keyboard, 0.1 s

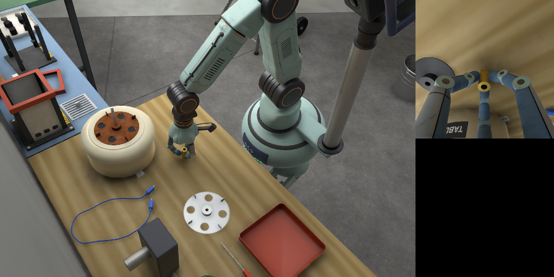R -41 924 701, 0 100 0, -41 0 -91, 17, tips 0 -17 146, 14 8 146, -14 8 147. Base. Camera 955, 3 77 64, 100 -4 0

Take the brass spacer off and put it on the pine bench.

> r6 z20 thumb 0 -9 0 index 8 5 0 middle -8 5 0
